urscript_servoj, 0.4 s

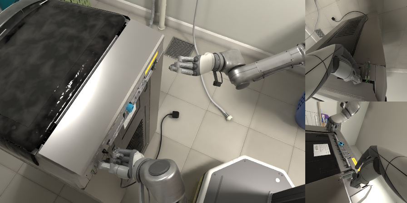R joints -1 37 -39 95 27 36 -44, 573 -217 -10, 97 19 -17, -1 71 71, 5, tips 17 35 122, 18 66 124, 7 47 80, -11 43 71. L joints 57 48 -103 108 -5 -56 -33, 643 165 -10, 97 18 -19, 8 50 86, 0, tips 18 -41 123, 19 -58 124, 7 -47 75, -11 -44 67. Torso joints 821. Base. Camera 454 275 718, 16 -42 -89, -93 -38 2
servoj([-0.0196, 0.6517, -0.6891, 1.6572, 0.4655, 0.6281, -0.7633]) # right
rq_move(243) # right
set_thumb([0.017, 0.035, 0.122]) # right
set_index([0.018, 0.066, 0.124]) # right
set_middle([0.007, 0.047, 0.080]) # right
set_ring([-0.011, 0.043, 0.071]) # right
servoj([0.9960, 0.8409, -1.7957, 1.8814, -0.0903, -0.9831, -0.5722]) # left
rq_move(255) # left
set_thumb([0.018, -0.041, 0.123]) # left
set_index([0.019, -0.058, 0.124]) # left
set_middle([0.007, -0.047, 0.075]) # left
set_ring([-0.011, -0.044, 0.067]) # left
set_torso([0.821])
set_base([0.000, 0.000, 0.0000])

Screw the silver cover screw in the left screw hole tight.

servoj([-0.0187, 0.6518, -0.6896, 1.6564, 0.4656, 0.6281, -0.7628]) # right
rq_move(241) # right
set_index([0.018, 0.065, 0.124]) # right
set_middle([0.007, 0.048, 0.079]) # right
set_ring([-0.011, 0.044, 0.070]) # right
servoj([1.0833, 0.7292, -1.8960, 1.8582, 0.0553, -1.2363, -0.7525]) # left
set_thumb([0.020, -0.056, 0.117]) # left
set_index([0.022, -0.044, 0.116]) # left
set_middle([0.007, -0.047, 0.074]) # left
set_ring([-0.011, -0.045, 0.067]) # left
